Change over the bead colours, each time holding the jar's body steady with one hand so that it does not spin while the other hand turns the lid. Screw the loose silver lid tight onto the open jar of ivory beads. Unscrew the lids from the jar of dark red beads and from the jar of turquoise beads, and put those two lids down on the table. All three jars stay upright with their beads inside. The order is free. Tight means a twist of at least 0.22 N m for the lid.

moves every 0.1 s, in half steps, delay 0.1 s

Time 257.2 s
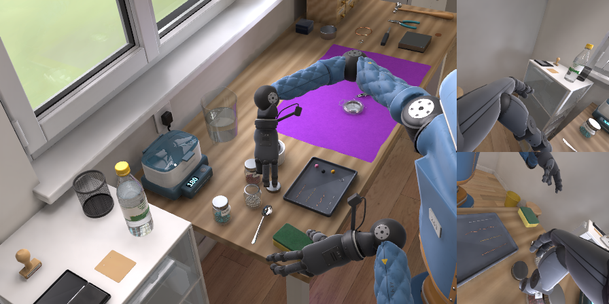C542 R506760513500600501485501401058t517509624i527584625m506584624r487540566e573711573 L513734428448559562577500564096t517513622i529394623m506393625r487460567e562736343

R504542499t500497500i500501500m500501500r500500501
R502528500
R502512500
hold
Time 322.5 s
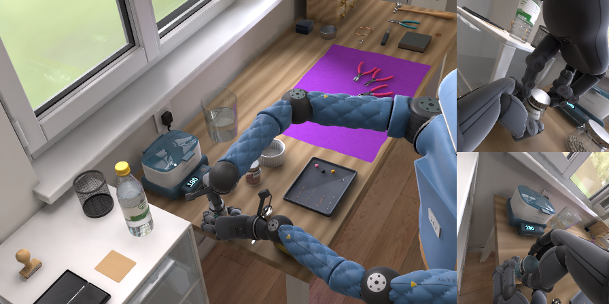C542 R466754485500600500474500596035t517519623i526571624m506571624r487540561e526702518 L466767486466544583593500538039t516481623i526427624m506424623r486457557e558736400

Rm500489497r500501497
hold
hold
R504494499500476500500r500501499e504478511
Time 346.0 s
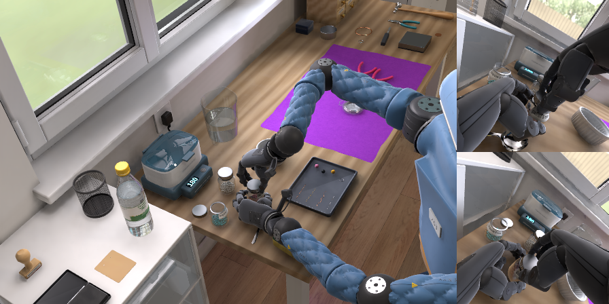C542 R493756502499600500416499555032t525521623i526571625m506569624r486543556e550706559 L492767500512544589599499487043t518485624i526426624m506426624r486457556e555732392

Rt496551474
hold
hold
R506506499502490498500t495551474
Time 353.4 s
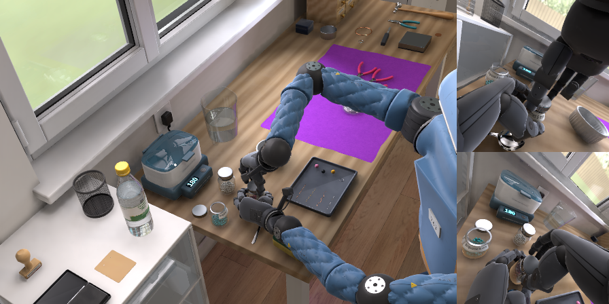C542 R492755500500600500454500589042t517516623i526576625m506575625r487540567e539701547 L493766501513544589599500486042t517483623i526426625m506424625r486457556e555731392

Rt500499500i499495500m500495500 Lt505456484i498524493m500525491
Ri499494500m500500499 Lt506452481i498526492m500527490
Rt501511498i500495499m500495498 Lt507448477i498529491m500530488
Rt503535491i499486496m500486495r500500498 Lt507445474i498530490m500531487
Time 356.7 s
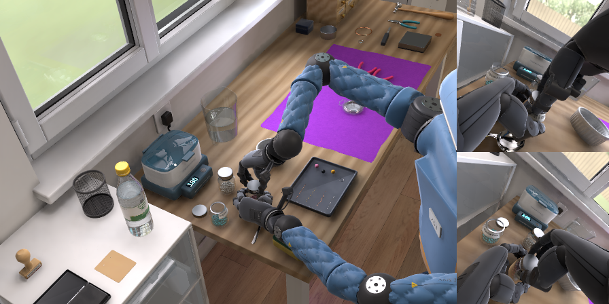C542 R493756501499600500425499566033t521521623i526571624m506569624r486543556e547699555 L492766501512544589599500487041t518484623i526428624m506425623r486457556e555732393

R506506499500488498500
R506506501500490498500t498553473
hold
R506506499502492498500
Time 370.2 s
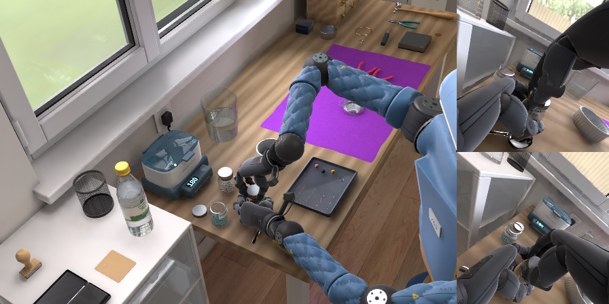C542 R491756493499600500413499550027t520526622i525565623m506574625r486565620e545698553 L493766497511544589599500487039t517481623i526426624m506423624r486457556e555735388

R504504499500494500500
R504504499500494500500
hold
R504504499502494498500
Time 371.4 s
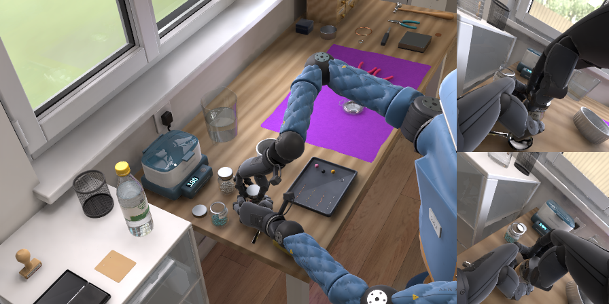C542 R491756493499600499410500543027t519526622i525565623m506574625r486566620e546698554 L492766497511544589599501488039t518481623i526427624m506424624r486457556e555736388

R506504501502494500500
hold
hold
R506504501502494498500 Lt505447473i498526491m500529489
R506504501502492498500
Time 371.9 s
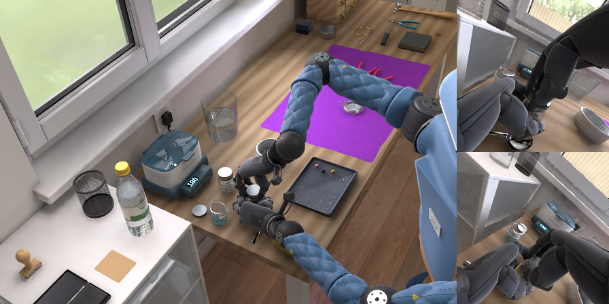C542 R491756493499600500410499543026t519526622i525565623m506574625r486566621e546698554 L492766497510544589599501488039t518481623i526427624m506424623r486457556e555736388

R506504501500492500500
R506504501500492500500
R506504501502492498500
R506504499502490498500t496546476i498477491
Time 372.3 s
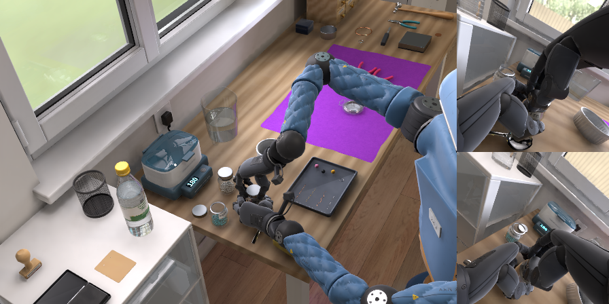C542 R491756493499600500408499540026t519526622i525565623m506574625r486566620e547699555 L492766497510544589599501488039t518481623i526428624m506424623r486457556e556736388

hold
R506504501500492500500
R506504501500490498500
R506504501502490498500
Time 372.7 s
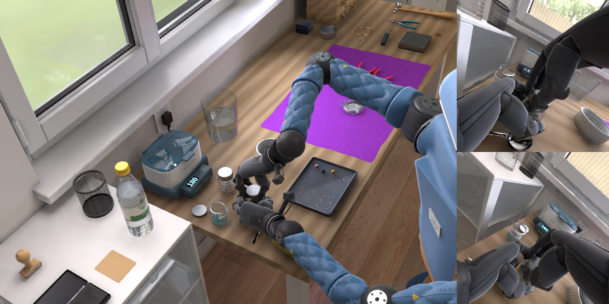C542 R491756493499600500407499538026t519526622i525565624m506575625r486566621e547699556 L492766497510544589599501488039t518481623i526428624m506424623r486457556e556736388

hold
R505504505502494500500t500542478i500492496m500475489r502484494
R505504507500494500500i501503502m500473489r502482494 L506496489
R505504507500494500500i501508504
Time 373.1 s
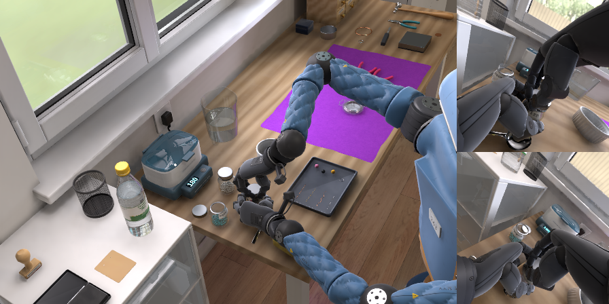C542 R491756492499600500406499534014t514530621i524546617m506575625r485573622e547699556 L493766498511544589599500487039t517481623i526427624m506424623r486457556e555735389

R503504507502494500500
R503504507502494498500
hold
R503504507502498500500
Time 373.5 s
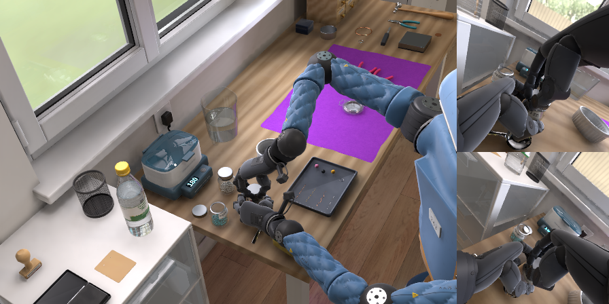C542 R492756492499600499405500530015t514531621i524549618m506575625r485574622e548699557 L493766498512544589599500487039t517480623i526427624m506423623r486457556e555735389

Rt501539480i501503502m500472488r502482494
hold
Rt500531487i500499500m500479493r501488497
R503498504502506500500t499511496i500500499m500492498r500495499
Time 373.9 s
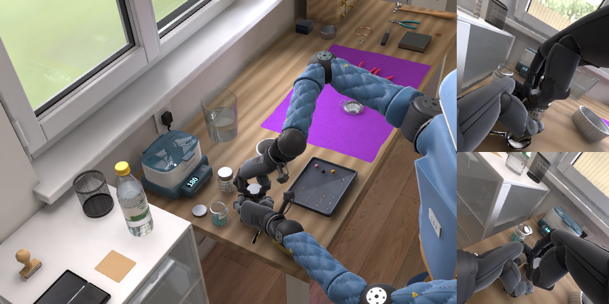C542 R492756492499600500404499529016t515531621i524553621m506575625r485573622e548699557 L493766498512544589599500487039t517480623i526427624m506423624r486457556e555734389

R502494500502512500500t499500500m500501500r500501500
R502492500500514500500t499499500i500502500m500501500r500501500
R502488502500514500500t499499500i500502501m500501500r500501500
R502488502500512500500t499499500i500503501m500501500r500502500
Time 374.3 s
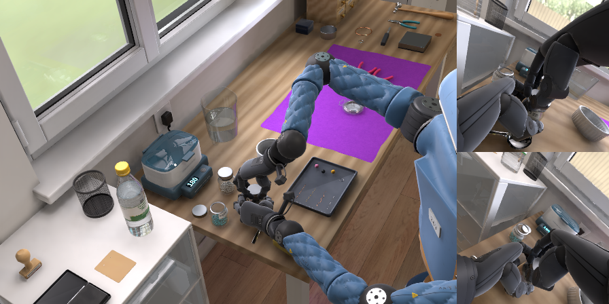C542 R492756492500600500407500536020t515528622i524553620m506577625r485576622e547699555 L493766497512544589599500486038t516480623i526427624m506423624r486457556e555734388

R501486504500514500500t500493500i501510502m500504500r500504500
R502480512502534500500t501485501i502524503m500510499r499510499e484486479
R501476518502554500500t502480501i503534502m500515498r499513499e476484468
R503476518500562500500t502485501i503533500m500510499r499509499e476486468
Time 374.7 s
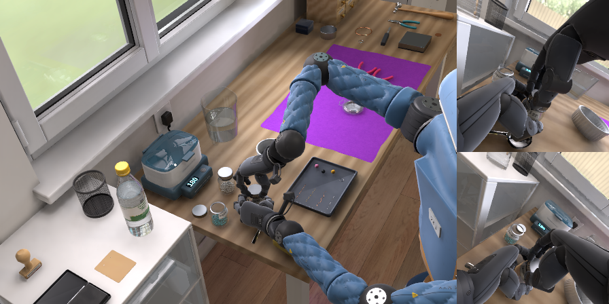C542 R492753493500600500413500550036t515521622i525565623m506583625r484581622e544697552 L493766497512544589599500486038t515480623i526427624m506423624r486457556e555734388

R503478516500558500500t501493501i501514500m500502500r500502500e478490470
R502484510502536500500i500499501m500497501r500497500
Ri499493501m500495500
R502496498500502502500i499495501m500496500
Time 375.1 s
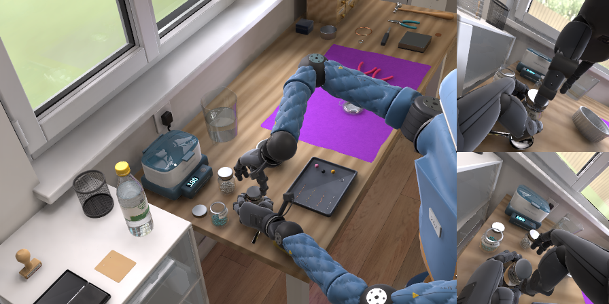C542 R492749496500600500439500579067t517507623i528591624m506591625r484588621e540695547 L493766497512544589599500486037t515479623i526428624m506423624r486457556e555734387

hold
R502498498500500500500
R502498500
L506498499
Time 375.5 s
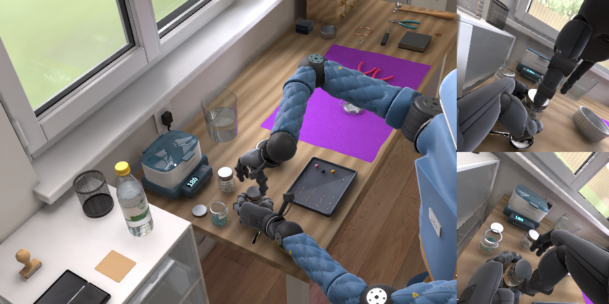C542 R492749496500600500440500580063t517507624i527586625m506587625r484587621e540695547 L493766497512544589599500486037t515479623i526428624m506423624r486457556e555734387

R502496502 L507496505
R501496504 L508494509
R499496506 L509494515
R500496508 L510496519
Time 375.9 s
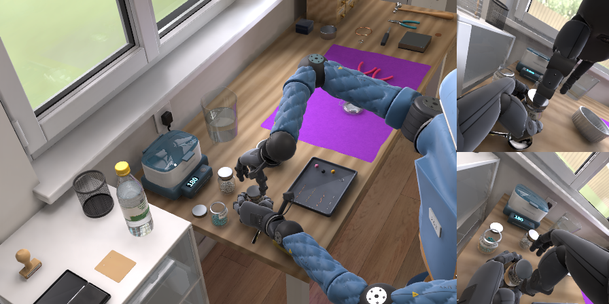C542 R492749497500600500440500580063t517507624i527586625m506587625r484587621e541695547 L493766498512544589599500486037t515479622i526428624m506423624r486457556e555734388

R501496506 L509498515
R501498506 L506502509
hold
Lt509449474m500531489
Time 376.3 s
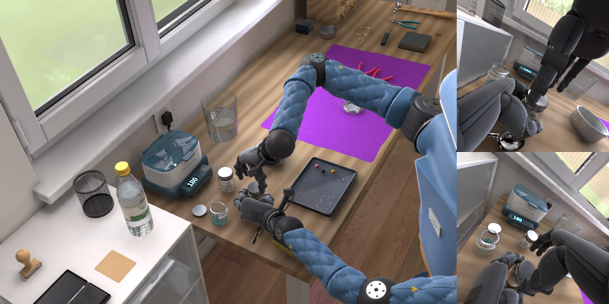C542 R491749498500600500440500580063t517507624i527586625m506587625r484587621e541695548 L493766501512544589599500486037t515479622i526428624m506423624r486457556e555733392

hold
hold
Lt504472491i499512497m500516496
L506498499t499500500i500501500m500501500
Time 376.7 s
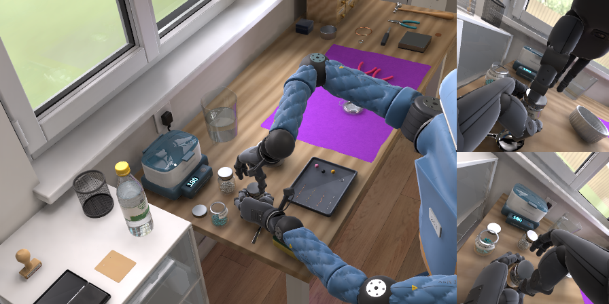C542 R491750499500600500440500580063t517507624i527586625m506587625r484587621e542695549 L493766501512544589599500486034t515478622i526431623m506424624r486457556e555733392

Lt500501500i500499500m500499500
Lt500501500i500499500m500498500
Lt500500499i500498500m500498500
L506496497t500501499i500497500m500498500
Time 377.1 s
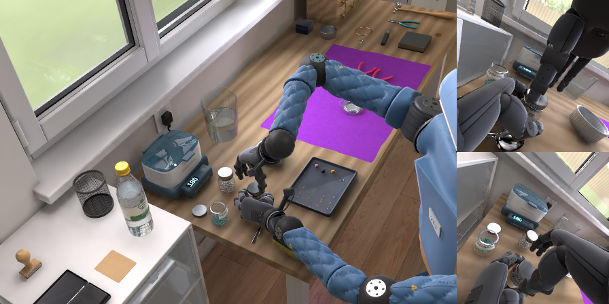C542 R491750499500600500440500580063t517507624i527586625m506587625r484587621e542695549 L493767501512544589599500486039t515481623i526429624m506422624r486457556e556733392

Lt501510500i501490500m500492500r500502504
Lt501515501i501487501m500489501r500501505
Lt501510501i501491501m500492500r500503507
Lt501503501m500498500r500501506
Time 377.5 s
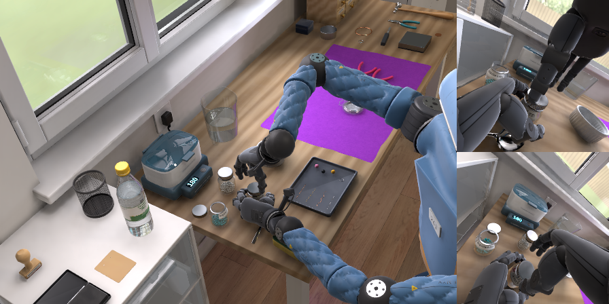C542 R491750499500600500440500580063t517507624i527586625m506587625r484587621e542695549 L493767501512544589599500486057t516490623i527419624m506414624r487458559e556734392

Li500499500m500502500r500501505
Lt500498500m500503500
hold
Lt500499500
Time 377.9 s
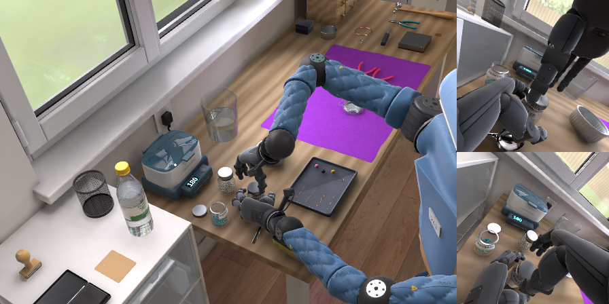C542 R491750499500600500440500580063t517507624i527586625m506587625r484587621e542695548 L493767501512543589599500486061t517492623i527415625m506414624r487460566e556734392

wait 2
R503496495r500496500 L504496491
R503498493t501514500i499492500m500496500 L503496485
R502500491t500502500i500498500m500498500r500498500 L503496481
R501500494t501510500i500495500m500496500r500499500 L505496483
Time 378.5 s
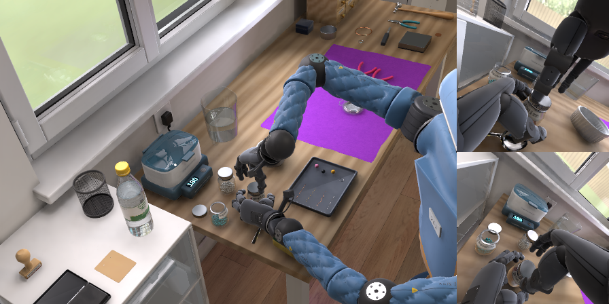C542 R491750498500600500440500580053t517514624i527582625m506585625r484583621e541695548 L493767499512544589599500486061t517492623i527415625m506414624r487460566e555734391

R501498496t500496500i500501500m500498500 L506496489
Rt500497500 L505496495
L506496499
hold
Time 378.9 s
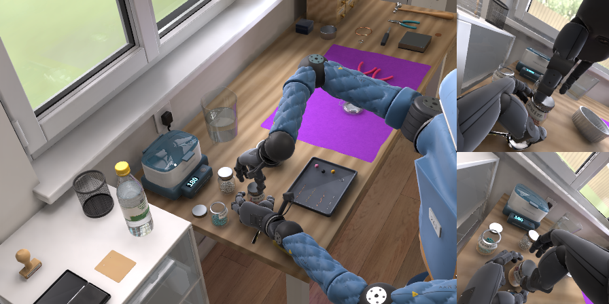C542 R491750497500600500440500580054t517512624i527582625m506583625r484583621e541695547 L493766498512543589599500486061t517492623i527415625m506414624r487460566e555734389

Lt500497500i500503500m500503500
Lt500495500i500505500m500505500
Lt500495500i500505500m500505500
Lt500495500i500505500m500505500
Lt500496500i500505500m500505500
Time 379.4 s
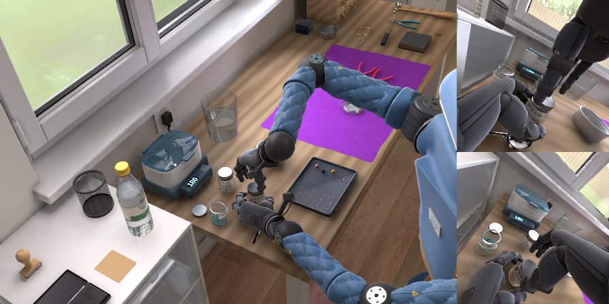C542 R491750497500600500440500580055t517511624i527583625m506583625r484583621e541695547 L493767498512543589599500486051t517487623i527420625m506419624r487460566e555734389

Lt500501500i500505500m500505500
Lt501491499m500504499
Lt503468493i499514498m500513496r500500498
Lt505448481i498523494m500522492r500500497
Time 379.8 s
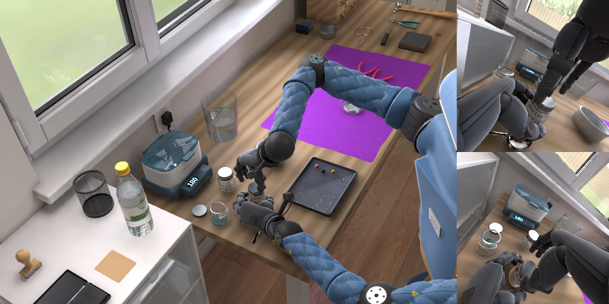C542 R491750497500600500440500580055t517511624i527583625m506583625r484583621e541695547 L493767498512543589599500486047t517486623i526424625m506422624r487460566e555734389

Lt506445476i498528492m500526490
Lt507445474i497531490m500529489r500500497
Lt508445474m500530489r500500497
Lr500500497
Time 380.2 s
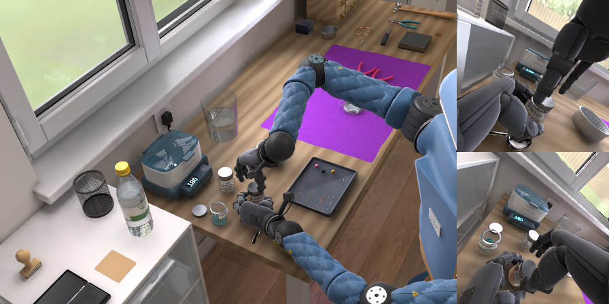C542 R491750497500600500440500580055t517511624i527583625m506583625r484583621e541695547 L493766498512543589599500486044t515483623i526424625m506422624r487460562e555734389

Lr500500497
hold
Lr500499497
R504506499
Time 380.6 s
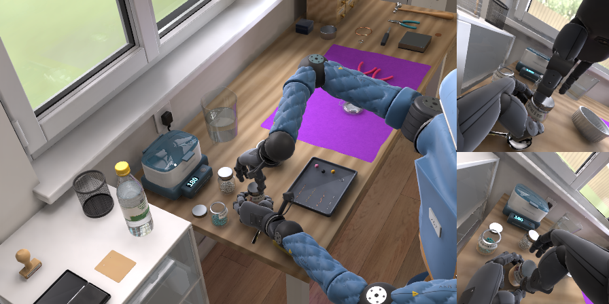C542 R491750497500600500440500580055t517511624i527583625m506583625r484583621e541695547 L493766498512544589599500486044t515483623i526424625m506422624r487460559e555734388

R504516499
R502520500 Lt509445473r500499499
R502516498
R504508497
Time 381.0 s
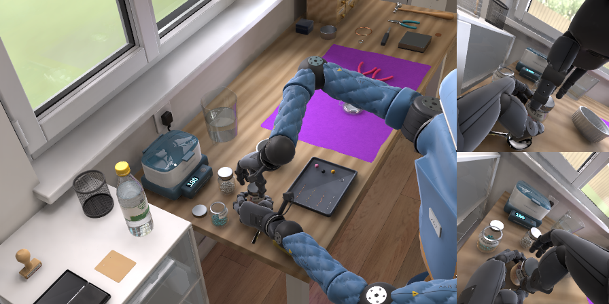C542 R491754497500600500440500580055t517511624i527583625m506583625r484583621e540697547 L493766498512544589599500486044t516483623i526424625m506422624r487458557e555734388

hold
R502498500
hold
Rt500503500i500497500m500497500r500497500
Rt500505500i500495500m500495500r500495500
Rm500495500r500495500
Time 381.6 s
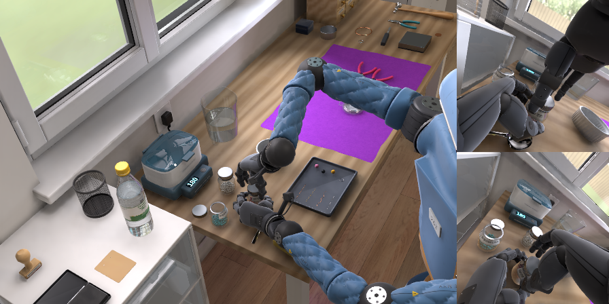C542 R491755497500600500440500580054t517512624i527582625m506582625r484582621e540697547 L493766498512544589599500486044t516483623i526424625m506422624r487458557e555734389

Rt500504500i500495500m500495500r500495500
Rt500504500i500495500m500495500r500495500
Rt500504500i499494500m500495500r500495500
Rt500504500i499494500m500500499r500495500
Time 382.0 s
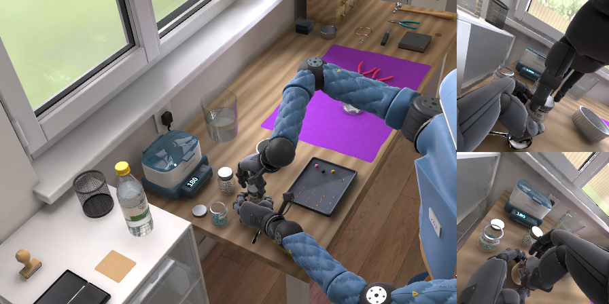C542 R491755497500600500440500580042t517517624i526576625m506576625r485576621e540697547 L493766497512544589599500486044t516483623i526424625m506422624r487458557e555734389

Rt500504500i499494500m500501500r500495500
Rt500499500i499494500r500495500
Rt500501500i500498500m500499500r500496500
Rt502523494i499488496m500493498
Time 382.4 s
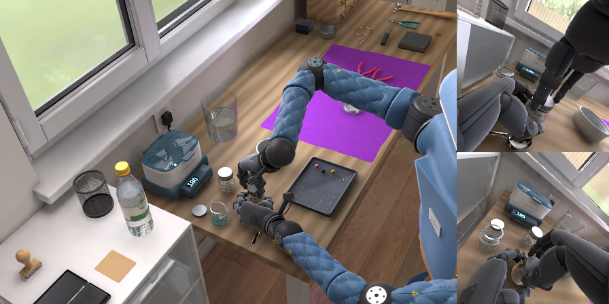C542 R491755497500600500440500580037t517519624i526570625m506576625r485569621e540697547 L493766498512544589599500486044t516483623i526424625m506422624r487458557e555734388

Rt504540485i498479492m500488496
Rt503535488i498481494
Rt504538485i498478492m500487496
Rr500494498
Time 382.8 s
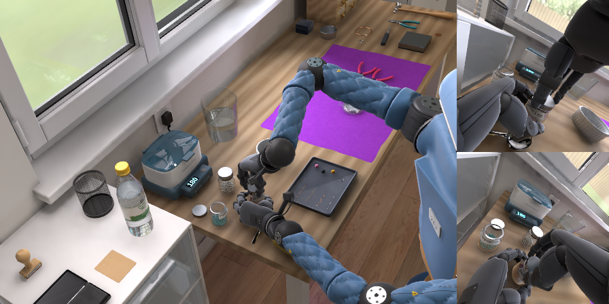C542 R491755497500600500440500580031t516524623i525568625m506576624r486567621e540698547 L493766498512544589599500486044t516483623i526424625m506422624r487458557e555734389

Rt505537485
Rt506541481i498475490m500484495r500493498
Rt505537485i498478492m500486496r500496499
Rt505539483i498477491r500495499
Rt503541480i498475490m500483495r500493498
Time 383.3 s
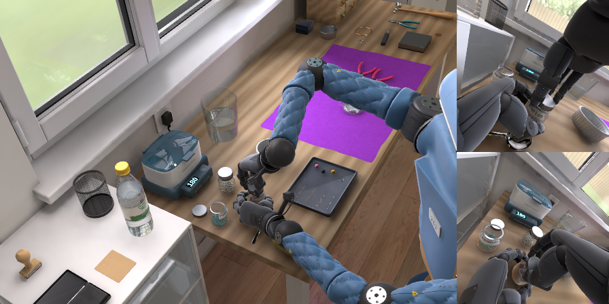C542 R491755497500600500440500580028t520526623i525566624m506575624r486566621e540698547 L493766498512544589599500486044t516483624i526424625m506423624r487458557e555734389

Rt503545477i498473489m500482494
Rt503546475i498472488m500481494r501492498
hold
hold
hold
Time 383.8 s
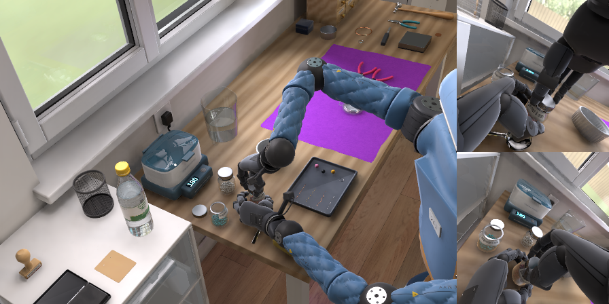C542 R491755497500600500440500580026t520527622i525565624m506575624r486567621e540698547 L493766498512544589599501487044t516484624i526424625m506423624r487458557e555734389

hold
hold
Rt501545475m500481493
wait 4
Rt499525491i499486495m500490497r500496499
Rt501500500i500499500m500499500r500499500
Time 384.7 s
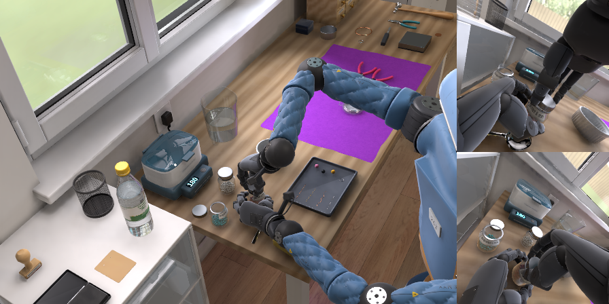C542 R491755497500600500441500580026t520527622i525565624m506575624r486567621e540698547 L493766498512544589599501487044t516484624i526425625m506423624r487458557e555734389

Rt500499500i500501500m500501500r500501500
Rt500499500i500501500m500502500r500502500
Ri500501500m500502500r500503500
Rt499499500i500501500m500502500r500503500
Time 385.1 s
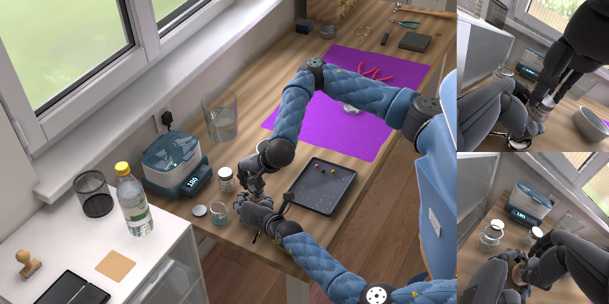C542 R491755497500600500440500580032t521524623i525568624m506577625r486568621e540698547 L493766498512544589599500487044t516484624i526424625m506423624r487458557e555734389

Rt498490500i501509500m500507500r499510500
Rt496488500i501513500m500507500r499510500
Rt496489500m500504500
Rt498497500i500504500m500499500
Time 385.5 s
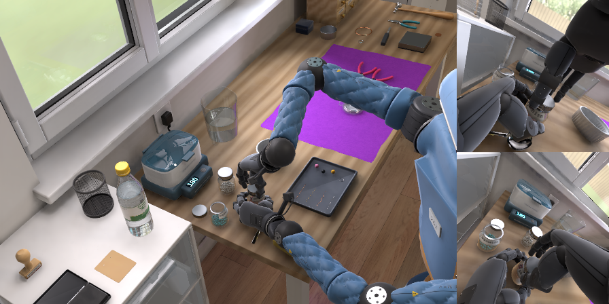C542 R491755497500600500440500580047t519516623i526576625m506583625r485577621e540697547 L493766498512544589599500486044t516484624i526424625m506423624r487458557e555734389

Rt500501500m500497500
Ri500499500m500496500
Ri500499500
hold
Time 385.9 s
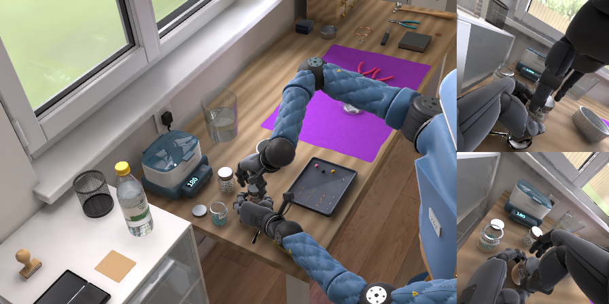C542 R491755497500600500440500580051t517513623i527580624m506581625r484580621e540697547 L493766498512544589599500486044t516484624i526424625m506423624r487458557e555734389

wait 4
Rt500505500i500495500m500495500r500495500
hold
R502496498t500505500i500495500m500495500r500495500
Rt500504500i500495500m500495500r500495500
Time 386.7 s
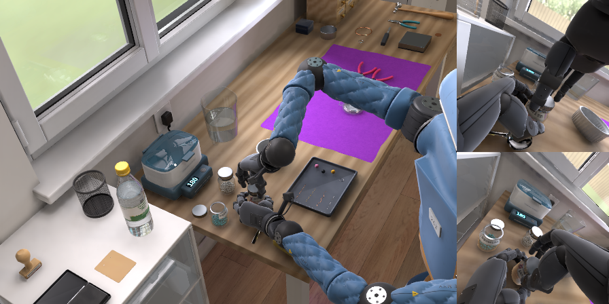C542 R491755497500600500440500580043t517517623i526576625m506576625r485576621e540697547 L493766498512544589599500486044t516484624i526424625m506423624r487458557e555734389

Ri500495500m500499500r500494500
Rt500498500i500496500r501494500
Ri500496500m500501499r501494500
Ri500496500r501494500
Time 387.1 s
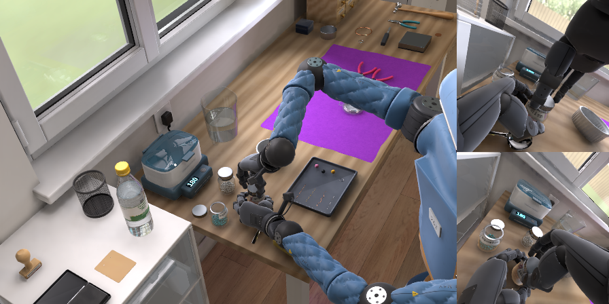C542 R491755497500600500440500580038t517519623i526570625m506575625r485570621e540697547 L493766497512544589599500486044t516484624i526424625m506423624r487458557e555734389

Ri500498500r501494500
Rt500504500m500498500r500501500
Rt500509499i500497499m500497500
Rt500511499i500495499m500496500
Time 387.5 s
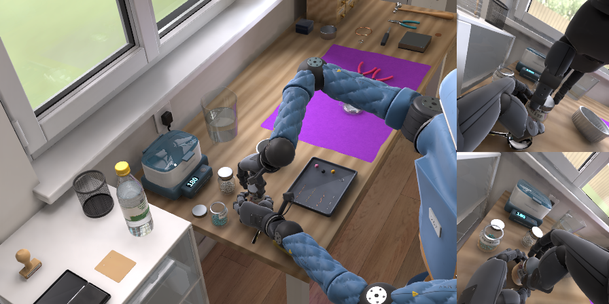C542 R491755497500600500440500580038t517517623i525569625m506576624r486564622e540697547 L493766497512544589599500486044t516484624i526424625m506423624r487458557e555734388

Rt500507499i500496499m500497499
Rt501508499i500494499m500495499r500499500
Rr500498500
Rt501508499 Lt509444472m500528490r500499500
Rt500509499m500495499
hold
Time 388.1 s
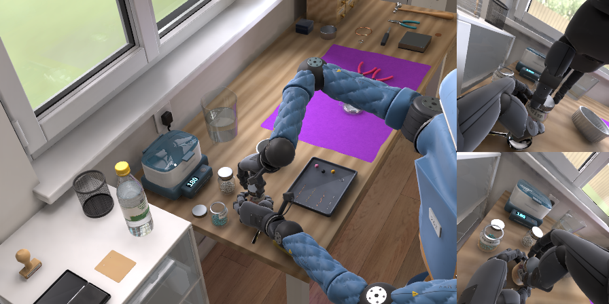C542 R491755497500600500440500580034t517521623i525568625m506575625r486565621e540697547 L493766498512544589599500486044t517483624i526424625m506423624r486457557e555734388

hold
Rr500498499
Rt501510498
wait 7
R502498500t501516497i499491498m500493499
Rt502522495i499487497m500491498r500498499
R504500499t502523494i499487496
Rt502524494i499486496m500489497
R504500499t501523494
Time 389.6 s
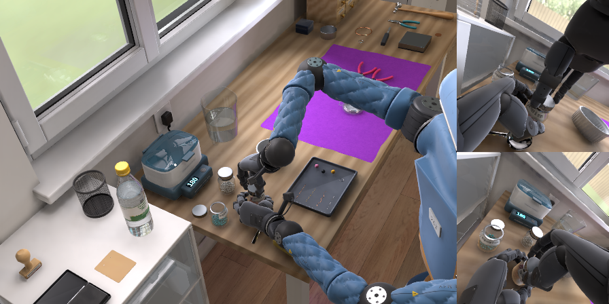C542 R491755497500600500440500580031t518522623i525566625m506574625r486565621e540698547 L493766498512544589599500486044t517484624i526424625m506423624r486457557e555734389

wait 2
Rt502533489i499481494m500487496r500497499
R504502499t503537486i498479492m500485495r500496499
Rt503538486
R504502499i498479492m500484495
R506502499t501536486
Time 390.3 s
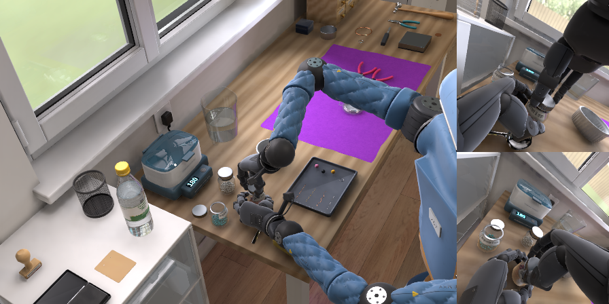C542 R491755497499600500440500580028t519524623i525565624m506574624r486565621e540698547 L493766498512544589599500486044t517484624i526424625m506423624r486457557e555734389

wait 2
R506504499t503547476i498473488m500480493r500493498
Rt504550473i498471487m500479493
R506506499t504551472i497469486m500477492
hold
R506508501500498498500
R508508500500496498500
